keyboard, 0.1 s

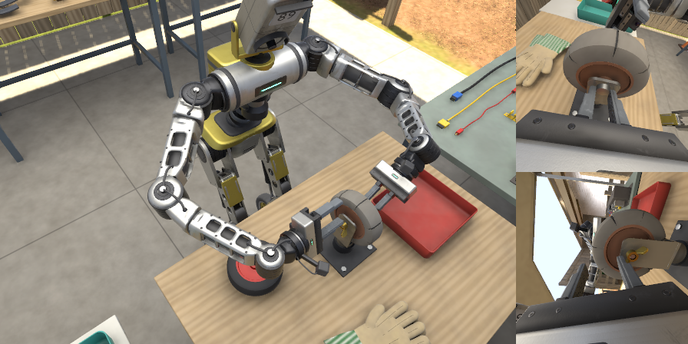R 212 717 466, 79 1 61, 19 95 -26, 54. L 309 769 515, -65 57 -50, -61 0 79, 23. Base. Camera 918, 2 77 63, 100 -3 0

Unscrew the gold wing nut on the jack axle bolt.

R> a2 f12 w1 i2 j1 x1 L> x23
